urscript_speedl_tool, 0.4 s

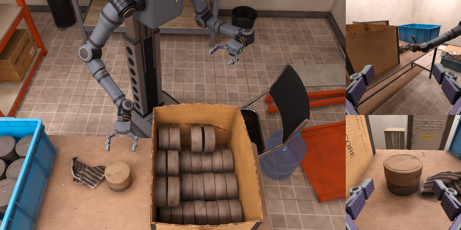R -241 1139 685, -4 20 -98, -100 0 4, 106. L 227 947 1100, -73 8 -67, -68 0 74, 106. Camera 1235, 0 79 62, 100 0 0

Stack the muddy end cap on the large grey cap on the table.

speedl(in_tool([0.000, 0.000, 0.000, 0.00, 0.00, 0.00]), a=5) # right
rq_move(0) # right
speedl(in_tool([0.000, 0.000, 0.000, 0.00, 0.00, 0.00]), a=5) # left
rq_move(0) # left
